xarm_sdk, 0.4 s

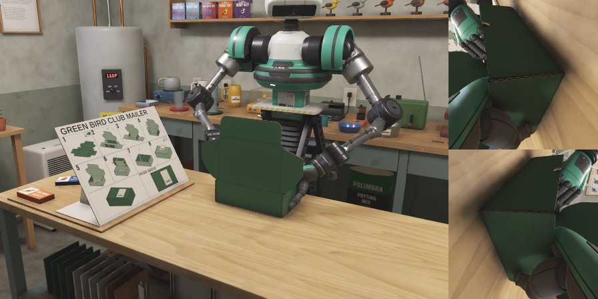R 553 4 32, 73 4 -68, -4 100 2, 4, tips 15 38 123, 20 57 125, 4 57 125, -12 58 121, -27 59 109. L 542 228 28, 74 2 -68, -3 100 0, 4, tips 12 -36 124, 20 -55 123, 4 -55 126, -12 -57 121, -28 -56 109. Base. Camera 1596 634 522, -82 -49 -28, -51 86 0
right.set_servo_cartesian([552.7, 3.6, 32.0, 178.3, 47.3, -179.1])
right.set_gripper_position(34)
right.move_thumb(14.7, 38.3, 123.1)
right.move_index(20.4, 56.9, 124.6)
right.move_middle(4.3, 57.3, 124.8)
right.move_ring(-12.3, 57.9, 121.1)
right.move_little(-27.1, 58.6, 109.0)
left.set_servo_cartesian([541.8, 228.1, 28.2, -179.6, 47.4, -177.9])
left.set_gripper_position(33)
left.move_thumb(12.3, -36.4, 123.7)
left.move_index(20.1, -54.9, 123.5)
left.move_middle(4.4, -55.3, 125.6)
left.move_ring(-12.4, -56.6, 120.9)
left.move_little(-27.7, -56.1, 109.4)
base.move(0.0, 0.0, 0.0)

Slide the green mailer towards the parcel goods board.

right.set_servo_cartesian([552.0, 6.3, 28.2, 178.5, 47.5, -178.9])
right.set_gripper_position(0)
right.move_thumb(17.9, 64.7, 110.8)
right.move_index(20.1, 43.4, 119.2)
right.move_middle(4.8, 49.7, 121.5)
right.move_ring(-11.7, 56.2, 120.4)
right.move_little(-26.7, 58.0, 108.9)
left.set_servo_cartesian([540.0, 229.9, 21.4, -179.5, 47.6, -178.2])
left.set_gripper_position(1)
left.move_thumb(15.9, -65.3, 110.7)
left.move_index(19.6, -44.2, 118.7)
left.move_middle(4.3, -45.6, 121.3)
left.move_ring(-12.1, -54.7, 120.0)
left.move_little(-26.7, -53.9, 108.4)
base.move(0.0, -0.1, 0.0)
